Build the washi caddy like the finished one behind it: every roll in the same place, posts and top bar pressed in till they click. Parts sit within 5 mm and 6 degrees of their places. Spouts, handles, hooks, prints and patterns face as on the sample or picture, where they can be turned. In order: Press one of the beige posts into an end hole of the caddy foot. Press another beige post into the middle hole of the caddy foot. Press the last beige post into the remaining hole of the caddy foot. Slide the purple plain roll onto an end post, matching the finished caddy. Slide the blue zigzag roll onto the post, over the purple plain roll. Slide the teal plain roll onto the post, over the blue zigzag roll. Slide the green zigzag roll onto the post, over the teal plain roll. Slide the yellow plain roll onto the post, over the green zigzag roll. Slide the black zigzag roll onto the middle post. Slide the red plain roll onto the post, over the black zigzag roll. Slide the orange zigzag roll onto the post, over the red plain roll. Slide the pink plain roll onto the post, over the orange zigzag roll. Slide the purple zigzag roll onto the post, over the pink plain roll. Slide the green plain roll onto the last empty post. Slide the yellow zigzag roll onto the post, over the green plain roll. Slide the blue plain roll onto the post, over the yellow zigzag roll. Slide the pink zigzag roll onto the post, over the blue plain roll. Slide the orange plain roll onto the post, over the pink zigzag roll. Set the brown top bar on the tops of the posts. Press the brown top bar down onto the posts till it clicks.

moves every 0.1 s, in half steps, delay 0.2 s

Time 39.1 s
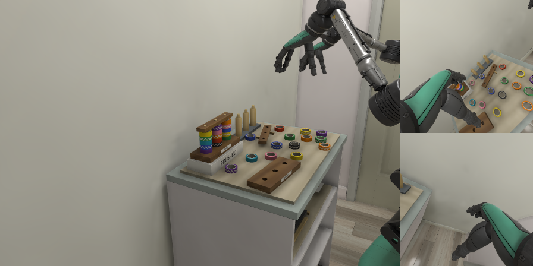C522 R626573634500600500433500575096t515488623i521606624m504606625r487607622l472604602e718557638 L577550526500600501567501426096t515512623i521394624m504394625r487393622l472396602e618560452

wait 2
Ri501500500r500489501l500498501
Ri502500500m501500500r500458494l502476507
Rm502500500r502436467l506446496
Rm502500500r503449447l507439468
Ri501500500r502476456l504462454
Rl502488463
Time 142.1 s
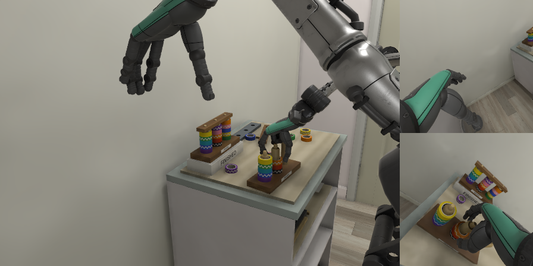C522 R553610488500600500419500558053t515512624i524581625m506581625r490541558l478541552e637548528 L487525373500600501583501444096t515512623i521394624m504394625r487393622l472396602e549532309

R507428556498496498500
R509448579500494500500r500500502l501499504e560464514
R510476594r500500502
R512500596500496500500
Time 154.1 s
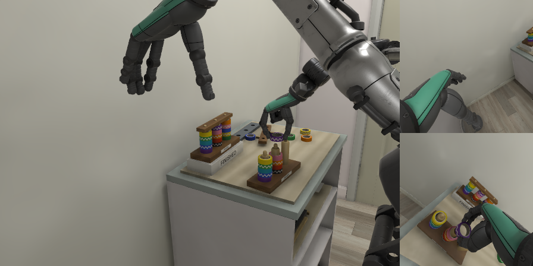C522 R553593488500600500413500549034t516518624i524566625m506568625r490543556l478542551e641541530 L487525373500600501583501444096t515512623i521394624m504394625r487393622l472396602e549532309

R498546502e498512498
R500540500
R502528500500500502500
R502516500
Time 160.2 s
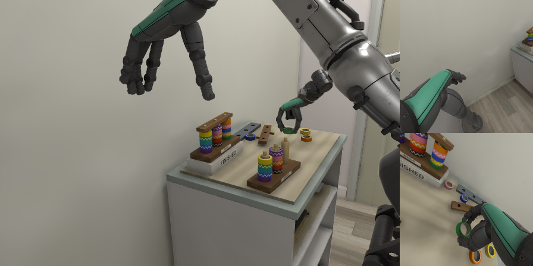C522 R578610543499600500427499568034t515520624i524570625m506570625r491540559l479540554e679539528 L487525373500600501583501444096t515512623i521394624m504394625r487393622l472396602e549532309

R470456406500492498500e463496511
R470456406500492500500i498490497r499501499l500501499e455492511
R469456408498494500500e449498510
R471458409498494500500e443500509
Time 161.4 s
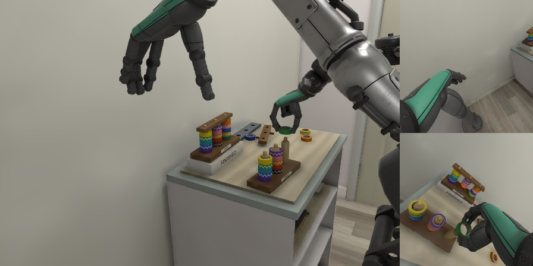C522 R563593501500600500420500560034t516520624i524569625m506569625r490542556l478542551e655539532 L487525373500600501583501444096t515512623i521394624m504394625r487393622l472396602e549532309

R500518498
R501538496
R501558496
R500572498
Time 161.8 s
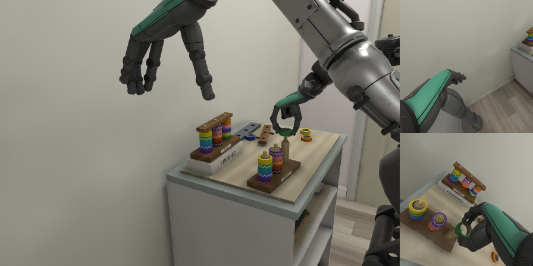C522 R563595500500600500420500560034t515520624i524569625m506569625r490542556l478542551e655540532 L487525373500600501583501444096t515512623i521394624m504394625r487393622l472396602e549532309

R500582500
R500584500e491526494
R500568500
R500544500
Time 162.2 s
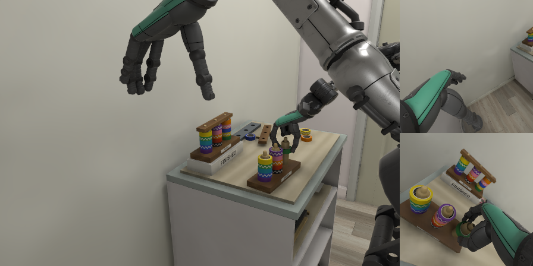C522 R563612500500600500420500560034t515520624i524569625m506569625r490542556l478542551e654546531 L487525373500600501583501444096t515512623i521394624m504394625r487393622l472396602e549532309

R502522500
R500506500
hold
hold
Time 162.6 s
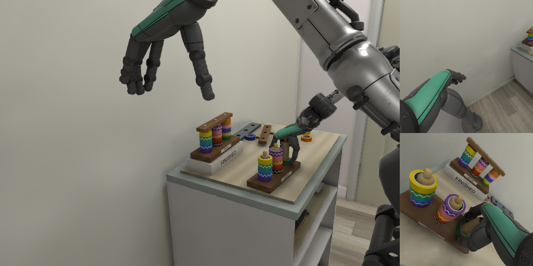C522 R563620500500600500420500560034t515520624i524569625m506569625r490542556l478542551e653549530 L487525373500600501583501444096t515512623i521394624m504394625r487393622l472396602e549532309

R502500498t501516497i499493499m500492498
Rt500505499i500498499m500497499
Rt500499500i500501500m500501500
Rt500499500i500501500m500501500
R502498500t500499500i500502500m500502500
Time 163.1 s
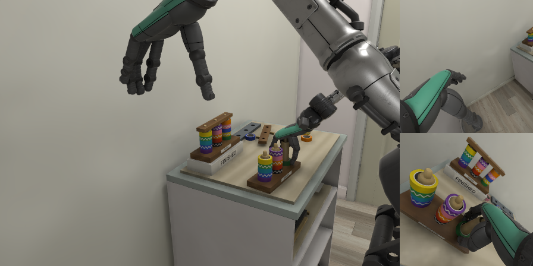C522 R564620500500600500420500560035t515520624i524570626m506570625r490542556l478542551e653549530 L487525373500600501583501444096t515512623i521394624m504394625r487393622l472396602e549532309

R502492500t500498500i500502500m500502500
R501476504t500495500i500507500m500507500r500499501l500499501
R504464513t500490500i500512500m500512500r500497503l500499504
R520464543t500488500i500515500m500515500r500498506l500499503
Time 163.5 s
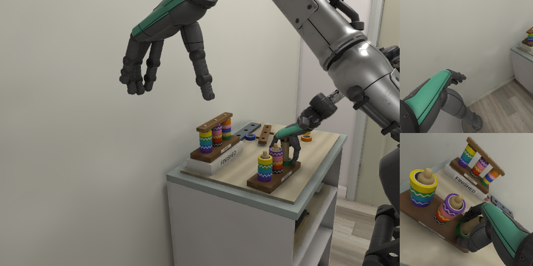C522 R564619500500600500420500560040t515517624i524572625m506572625r490542556l478542551e653549530 L487525373500600501583501444096t515512623i521394624m504394625r487393622l472396602e549532309

R538474575t500492500l501499506
R549488593500502500500r500500503
R552496598r500500502
R552500598500502498500r500500502l500500502
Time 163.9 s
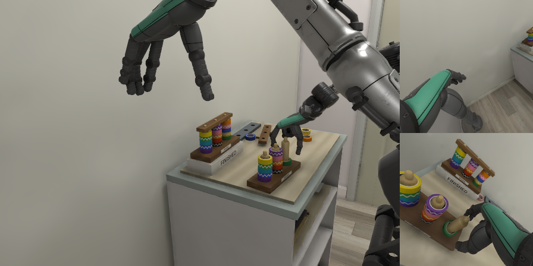C522 R568613508500600500420500560066t515506625i524587626m506587625r490540561l478540555e663545531 L487526372500600501583501444096t515512623i521394624m504394625r487393622l472396602e549532309

R552500598500504498500r500500502
R552500600500504500500r500500502
R552500598r500500502l500499501
R552500598500502500500
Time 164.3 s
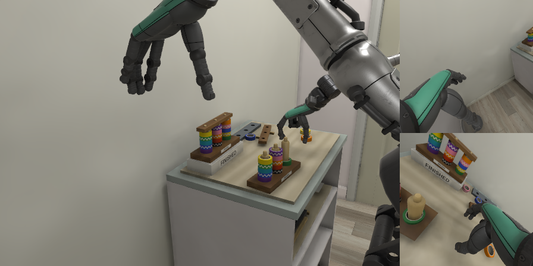C522 R579612530501600500421501562068t515505624i524588625m506588625r490540564l479540559e679539528 L487525373500600501583501444096t515512623i521394624m504394625r487393622l472396602e549532309

R552500598500504500500
R550500598
R550502598500502500500
R550504598502502500500
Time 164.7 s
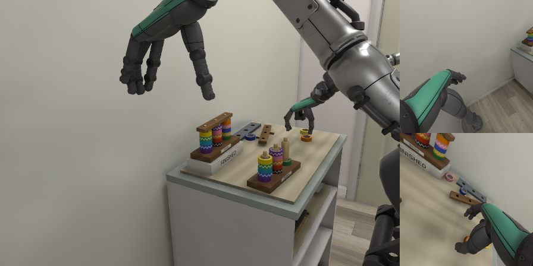C522 R591613551500600500423501563068t515505624i524588625m506588625r490540566l478539560e689536524 L487525373500600501583501444096t515512623i521394624m504394625r487393622l472396602e549532309

R549504591502502500500
R537512569
R524520545500502500500
R510514520
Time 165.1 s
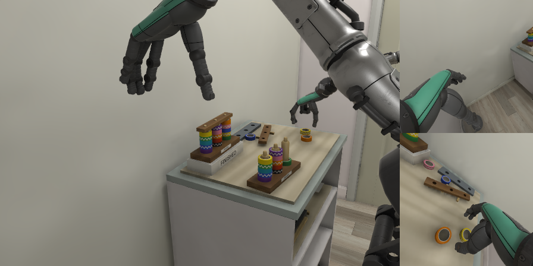C522 R602613571500600500424500564068t515505624i524588625m506588625r490540566l478539560e692534523 L487525373500600501583501444096t515512623i521394624m504394625r487393622l472396602e549532309

R503504507
hold
hold
R500508498t500502500i499497500m500497500
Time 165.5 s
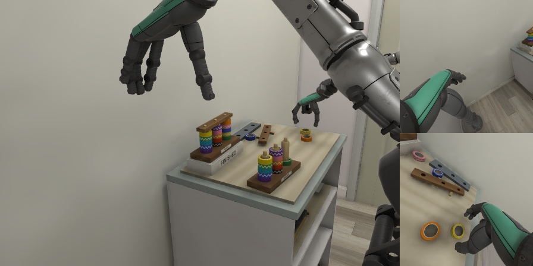C522 R605616578500600500424500565068t515505624i524588625m506588625r490540566l478539560e690535523 L487525373500600501583501444096t515512623i521394624m504394625r487393622l472396602e549532309

R500518500t500505500i499495500m500495500
R498528500i500495500
R498534500t500504500i500495500m501495500
R500530500t500504500i500495500m501495500
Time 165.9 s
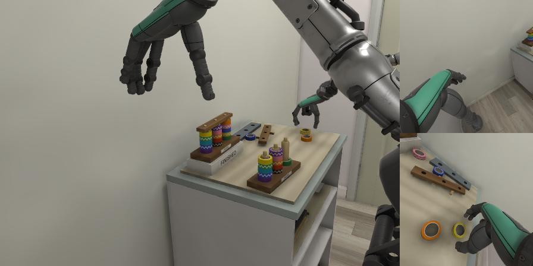C522 R605619578500600500424500565062t515508624i523585625m506585625r490540566l478539560e690535523 L487525373500600501583501444096t515512623i521394624m504394625r487393622l472396602e549532309

R500522500t500504500i500495500m500495500
Rt500504500i500495500m500495500
Rt500504500i500495500m500495500
Rt500504500i500495500m500495500
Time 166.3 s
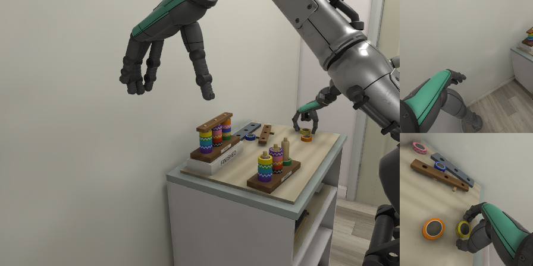C522 R605625577500600500424500565051t515512624i524579625m506579625r490540566l478539560e688537524 L487525373500600501583501444096t515512623i521394624m504394625r487393622l472396602e549532309

R500500500t500504500i500495500m500495500
Rt500504500i500495500m500495500
Rt500504500i500495500m500495500
Rt500505500i500495500m500495500
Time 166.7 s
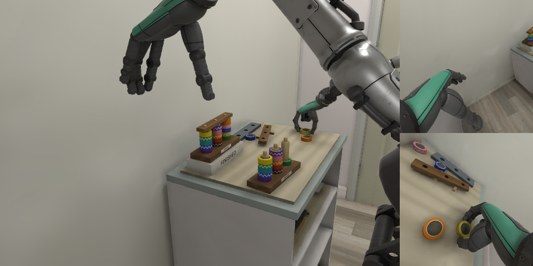C522 R605625577500600500424500565041t515517624i524573625m506573625r490540566l478539560e688537524 L487525373500600501583501444096t515512623i521394624m504394625r487393622l472396602e549532309

Rt500501500i500499500m500499500
R500496500t500509499i500497499m500497499r500500499l501500499
R497478493t501517496i499493498m500494497r500500497l501500497
R489460482t502522495i499490497m499491496
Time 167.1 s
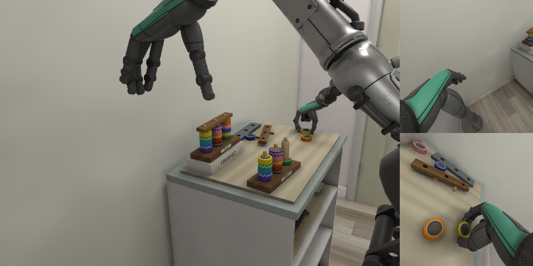C522 R605625577500600500424500565037t515517625i524570626m506570626r490540566l478539560e688537524 L487525373500600501583501444096t515512623i521394624m504394625r487393622l472396602e549532309

R475456452r500500497l501500497
R460456423i499489498m500489497r500500497l501501497
R453458407500498498500t501520495
R449460406r500500497l500500498
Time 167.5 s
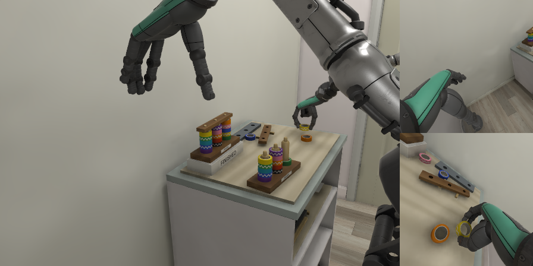C522 R601617570500600500424500565034t515520624i524569625m506570625r490540562l479539557e690536523 L487525373500600501583501444096t515512623i521394624m504394625r487393622l472396602e549532309

R449464406500498500500r500500497l500500498
R450464404
R450464402500498500500
R450462404500496500500i498489497r500501498l500501498
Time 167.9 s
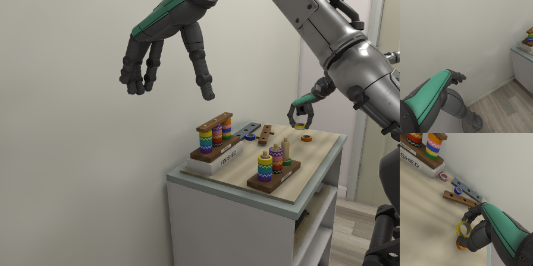C522 R590609550500600501423500564034t515520624i525569626m506570625r490540559l479539554e690535524 L487525373500600501583501444096t515512623i521394624m504394625r487393622l472396602e549532309

R450462404
R450462404498498500500e447512520
R449462406498498500500r499502499l500501499e437512520
R451462407e427510520
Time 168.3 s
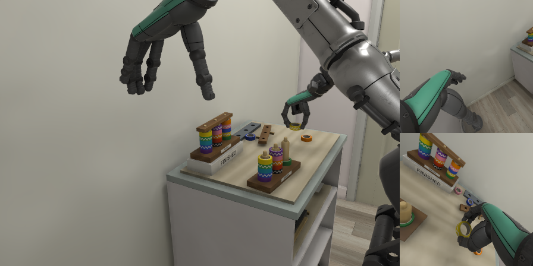C522 R579601529500600501422500563034t515520624i525569626m506570625r491540557l479540552e683538527 L487525373500600501583501444096t515512623i521394624m504394625r487393622l472396602e549532309

R452464405500498500500
R453468409
R463484429
R477504453498498500500
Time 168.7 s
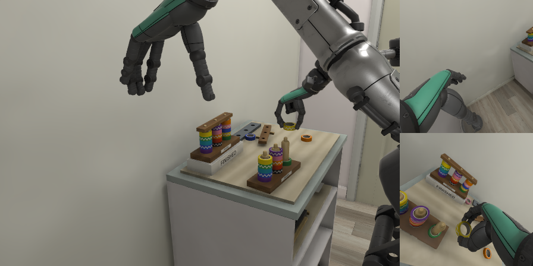C522 R568593509500600501421499562034t515520624i525568626m506570625r490542556l478541551e667540531 L487526373500600501583501444096t515512623i521394624m504394625r487393622l472396602e549532309

R490508478
hold
R500500500
hold
